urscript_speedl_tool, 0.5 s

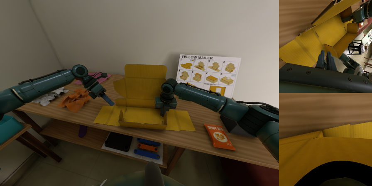R 143 442 387, 0 100 7, 100 0 -7, 2. L -155 346 376, 59 80 -13, 50 -48 -72, 9. Base. Camera 458, 0 59 81, 100 0 0

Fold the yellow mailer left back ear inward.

speedl(in_tool([0.000, 0.000, 0.000, 0.00, 0.00, 0.00]), a=5) # right
rq_move(255) # right
speedl(in_tool([0.004, -0.123, -0.035, -0.25, 0.23, -1.13]), a=5) # left
rq_move(255) # left
set_base([0.000, 0.000, 0.000])
